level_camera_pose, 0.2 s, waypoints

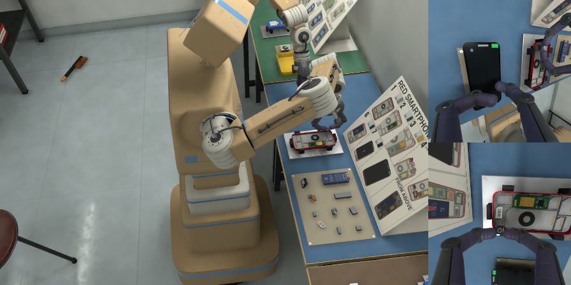R 317 1158 1001, 5 100 0, -100 5 -9, 9, tips 0 -13 130, 0 13 130. L 244 1129 1139, 4 88 -47, 8 -47 -88, 0, tips 0 0 146, 0 -11 109. Base. Camera 1201, -7 77 64, 100 9 0
R579790500505600500400505491009t500500500i500500500 L561782535504588453508453412000t500500500i500500500 B500500500

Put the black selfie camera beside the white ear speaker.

R579790500505600500400505491000t500505497i500493496 L561782534504588453508453412000
